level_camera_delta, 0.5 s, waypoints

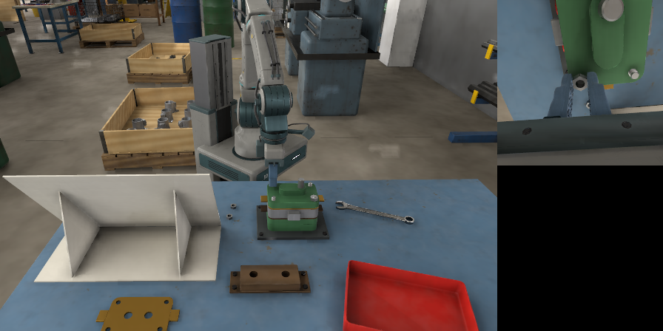R 60 510 790, 0 100 0, -3 0 -100, 16. Base. Camera 635, -1 51 86, 100 1 0

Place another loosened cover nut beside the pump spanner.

R498497500499388501484 B499500500
